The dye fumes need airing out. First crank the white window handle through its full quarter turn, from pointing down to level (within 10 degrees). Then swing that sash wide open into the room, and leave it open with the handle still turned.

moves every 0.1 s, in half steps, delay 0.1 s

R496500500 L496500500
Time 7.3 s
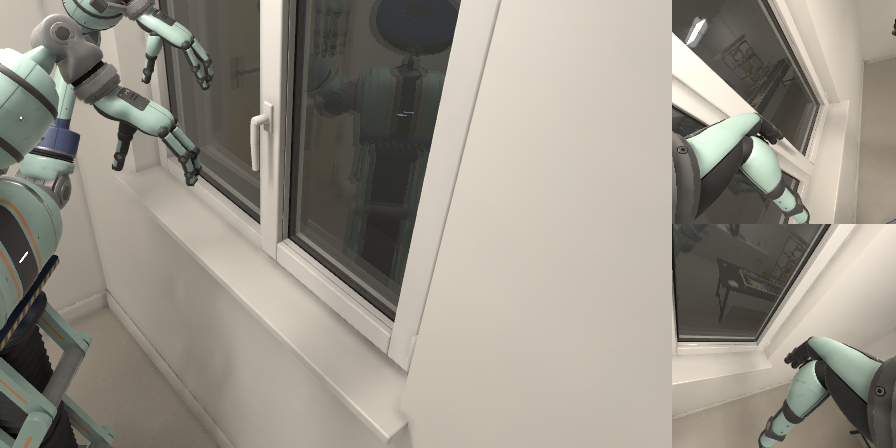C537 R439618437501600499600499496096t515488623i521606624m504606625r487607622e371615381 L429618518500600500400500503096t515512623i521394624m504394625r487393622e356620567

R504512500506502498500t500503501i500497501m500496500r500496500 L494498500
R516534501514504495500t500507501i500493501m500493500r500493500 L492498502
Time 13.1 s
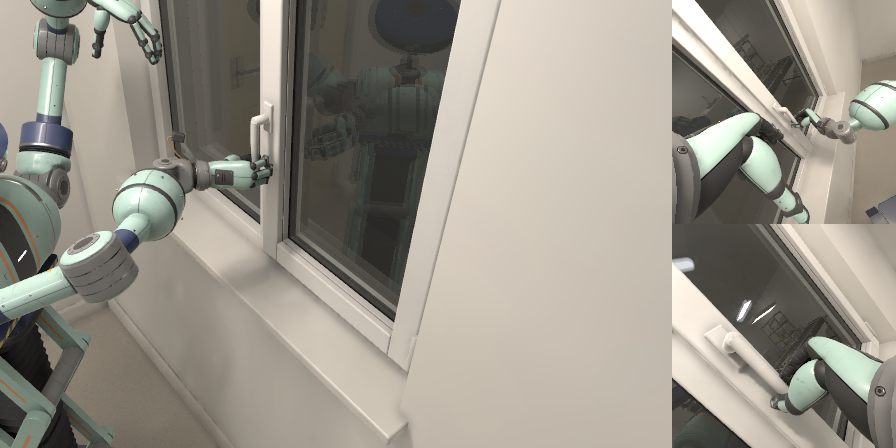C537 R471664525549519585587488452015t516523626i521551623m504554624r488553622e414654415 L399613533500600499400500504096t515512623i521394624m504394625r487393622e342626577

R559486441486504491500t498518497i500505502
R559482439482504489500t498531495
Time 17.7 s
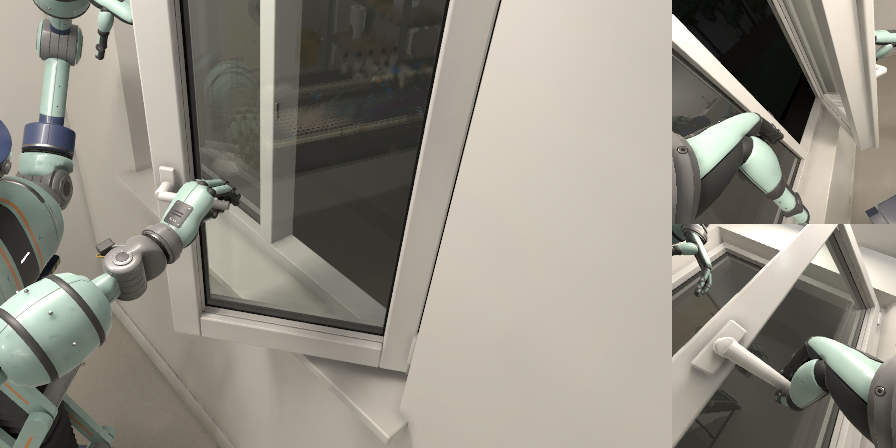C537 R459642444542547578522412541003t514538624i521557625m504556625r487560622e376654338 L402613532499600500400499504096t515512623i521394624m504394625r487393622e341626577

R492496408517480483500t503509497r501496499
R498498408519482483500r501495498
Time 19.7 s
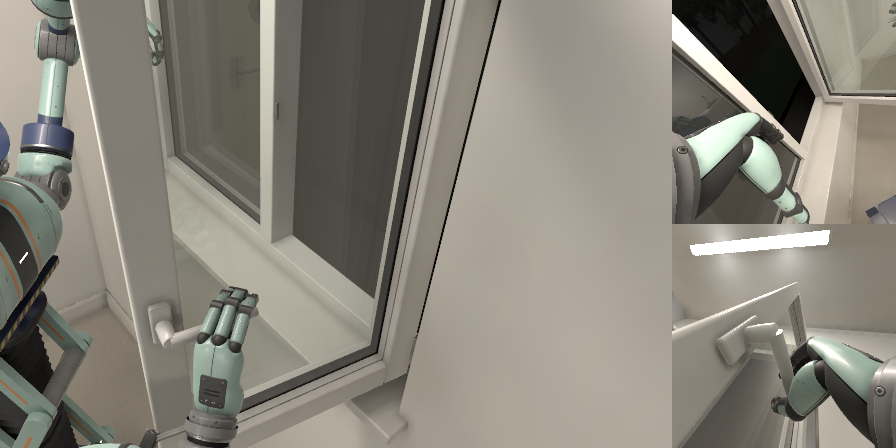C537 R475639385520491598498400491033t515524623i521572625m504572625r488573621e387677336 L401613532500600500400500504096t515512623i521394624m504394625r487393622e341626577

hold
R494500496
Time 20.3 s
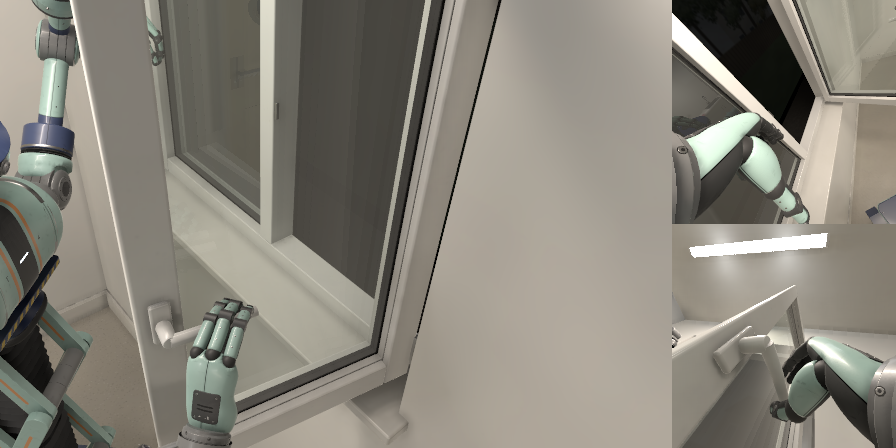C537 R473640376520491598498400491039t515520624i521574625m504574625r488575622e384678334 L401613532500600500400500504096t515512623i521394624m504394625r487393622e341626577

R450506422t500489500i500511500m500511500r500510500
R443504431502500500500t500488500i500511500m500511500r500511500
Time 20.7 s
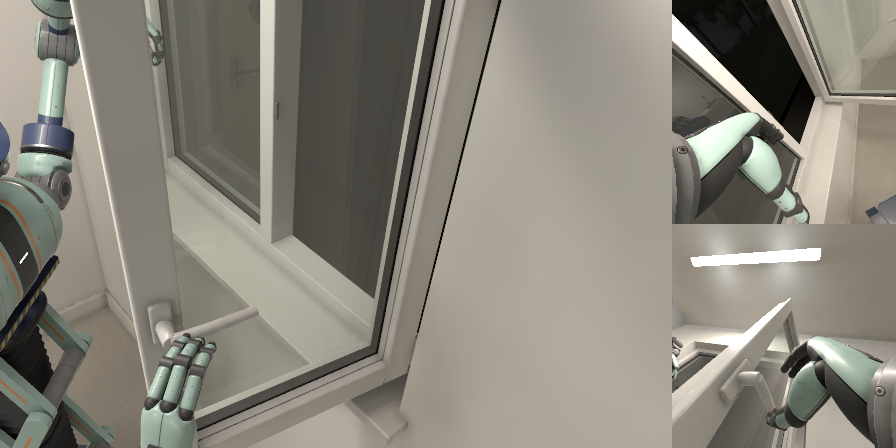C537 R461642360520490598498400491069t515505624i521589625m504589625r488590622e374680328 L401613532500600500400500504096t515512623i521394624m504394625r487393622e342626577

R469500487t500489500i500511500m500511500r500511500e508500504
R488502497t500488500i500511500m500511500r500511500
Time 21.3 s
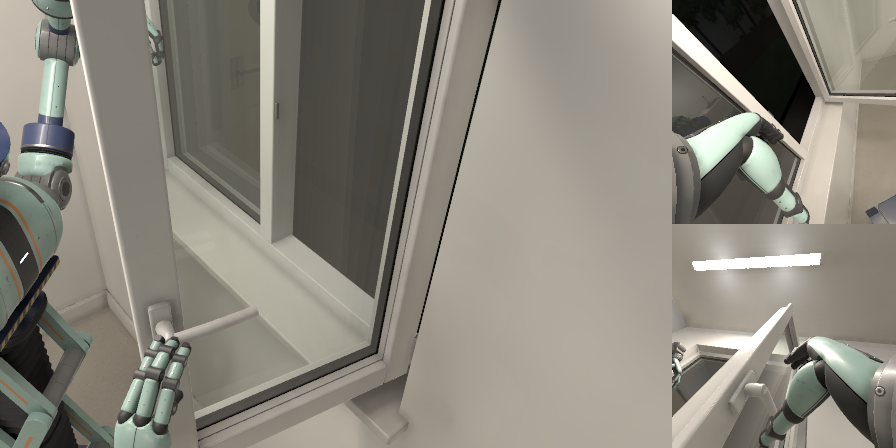C537 R459642359520490598498400491096t515488623i521605625m504606625r488606621e371680327 L401613532500600500400500504096t515512623i521394624m504394625r487393622e342626577

Rr500501500
hold
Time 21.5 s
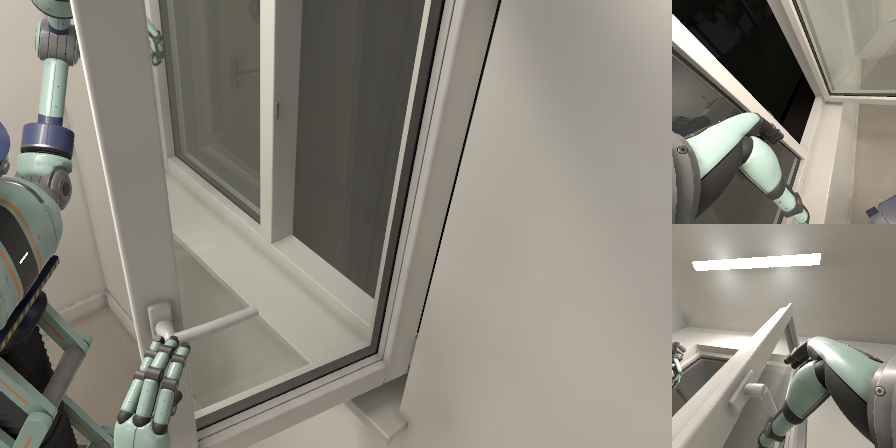C537 R459642359520490598498400491096t516488623i521604625m504606625r488607621e371680327 L401613532500600500400500504096t515512623i521394624m504394625r487393622e341626577

hold
hold
hold
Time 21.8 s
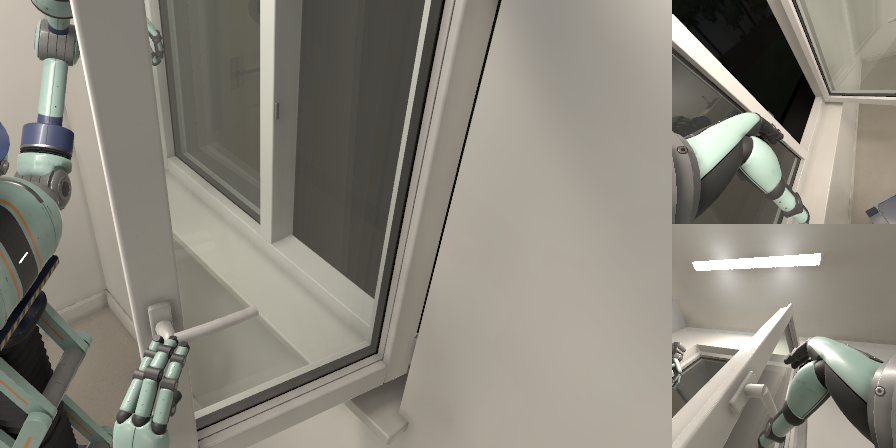C537 R459642359520490598498400491096t516488623i521604625m504606625r488607621e371680327 L401613532500600500400500504096t515512623i521394624m504394625r487393622e341626577

hold
hold
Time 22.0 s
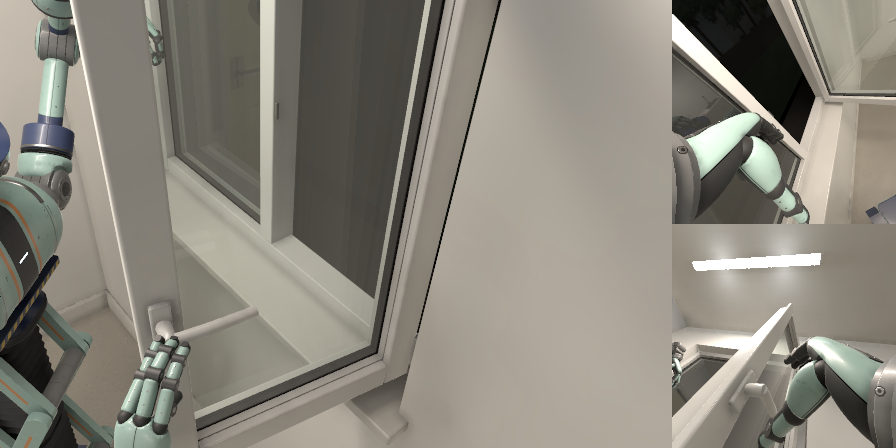C537 R459642359520490598498400491096t516488623i521604625m504606625r488607621e371680327 L401613532500600500400500504096t515512623i521394624m504394625r487393622e342626577

hold
hold
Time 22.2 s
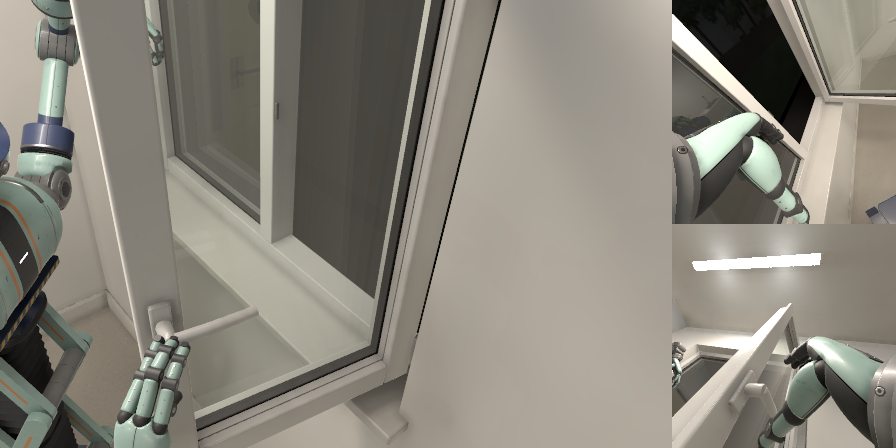C537 R459642359520490598498400491096t516488623i521604625m504606625r488607621e371680327 L401613532500600500400500504096t515512623i521394624m504394625r487393622e342626577

hold
hold
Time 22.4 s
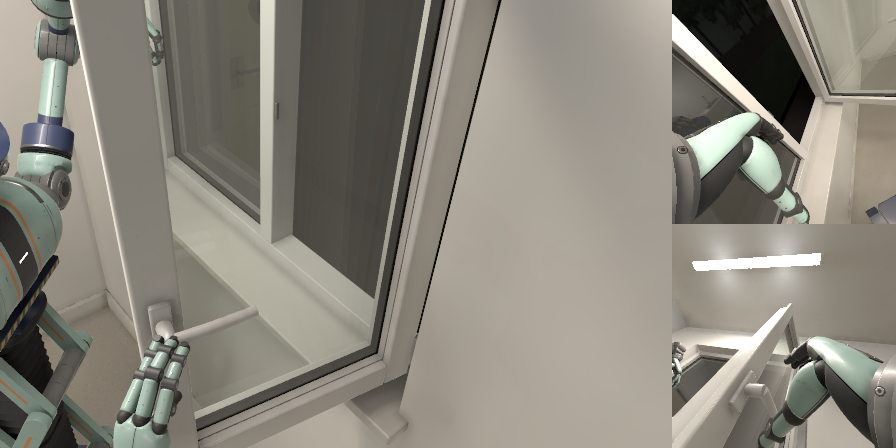C537 R459642359520490598498400491096t516488623i521604625m504606625r488607621e371680327 L401613532500600500400500504096t515512623i521394624m504394625r487393622e342626577

hold
hold
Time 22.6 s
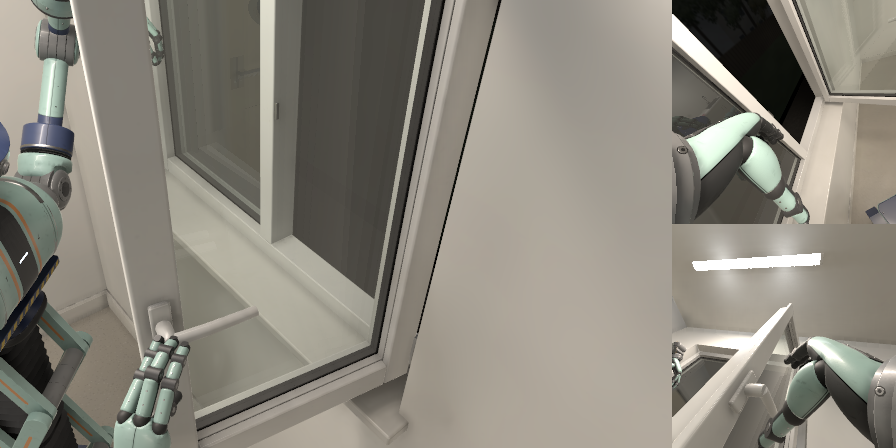C537 R459642359520490598498400491096t516488623i521604625m504606625r488607621e371680327 L401613532500600500400500504096t515512623i521394624m504394625r487393622e342626577

done
